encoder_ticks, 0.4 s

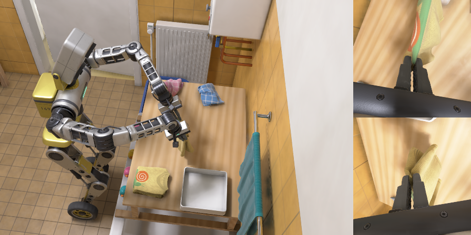R joints 114 27 -118 67 -63 59 103, 628 -150 1052, 36 25 -90, -86 -28 -42, 6. L joints 107 7 -101 71 -93 67 -10, 590 -32 1052, 47 -14 -87, -86 -28 -43, 6. Torso joints 401. Base. Camera 624 -1170 2484, -2 62 -78, 100 9 4
3349,2357,705,2807,1331,2717,3219,6,3270,2130,894,2850,991,2810,1940,6,401,0,0,2048

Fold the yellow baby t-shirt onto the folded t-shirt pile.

3350,2359,704,2809,1331,2716,3222,4,3270,2126,894,2847,991,2811,1937,4,401,0,0,1916
